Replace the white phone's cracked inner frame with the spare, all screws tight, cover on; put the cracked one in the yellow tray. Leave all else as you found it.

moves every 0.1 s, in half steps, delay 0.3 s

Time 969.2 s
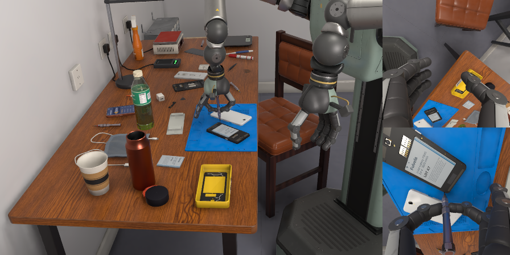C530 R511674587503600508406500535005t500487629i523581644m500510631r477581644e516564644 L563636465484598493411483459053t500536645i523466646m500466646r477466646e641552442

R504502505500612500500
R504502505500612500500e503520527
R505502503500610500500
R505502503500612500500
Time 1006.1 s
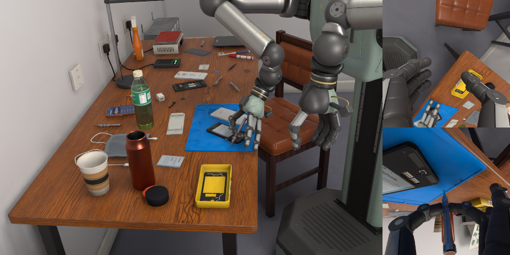C530 R524677546446576465555500416005t500487629i523581644m500510631r477581644e514579605 L563636464484598493411483458053t500536645i523466646m500466646r477466646e641552442

R502498501
hold
hold
hold
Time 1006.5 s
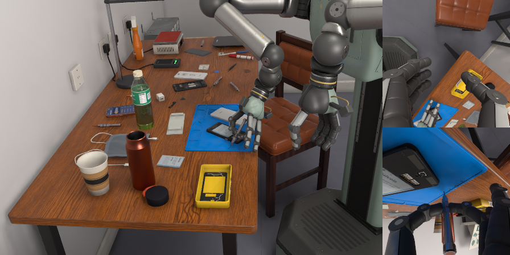C530 R524678546446576465555500416005t500487629i523581644m500510631r477581644e514579605 L563636464484598493411483458053t500536645i523466646m500466646r477466646e641552442

R501496503
R499494502
R499494502
R502492501
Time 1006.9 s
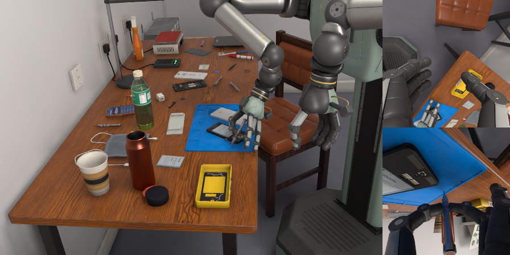C530 R524678546446576465555500416005t500487629i523581644m500510631r477581644e514579606 L563636464484598493411483459053t500536645i523466646m500466646r477466646e641552442

R500488500502500497500
R491482495517502475500e491486555
R479476488533502452500
R471474483538500439500
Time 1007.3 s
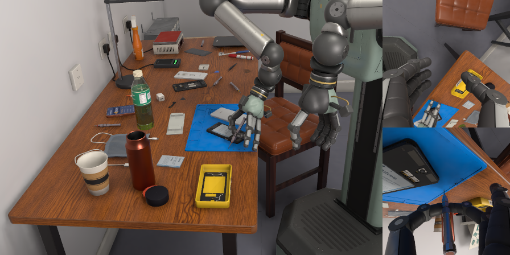C530 R524676546447577465554500416005t500487629i523581644m500510631r477581644e514578607 L563636464484598493411483458053t500536645i523466646m500466646r477466646e641552442

R470476480540498436500
R481482484529500452500
R495490492
R502498501502500497500
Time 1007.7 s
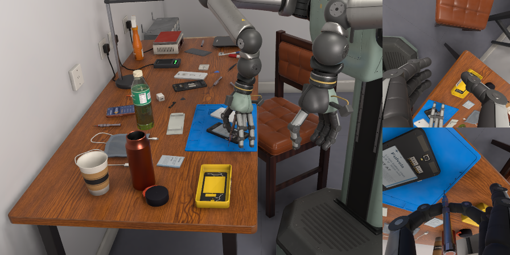C530 R518672544483598490554501416005t500487629i523581644m500510631r477581644e513574615 L563635465484598493411483459053t500536645i523466646m500466646r477466646e641552442

hold
hold
hold
R502498508500454500500
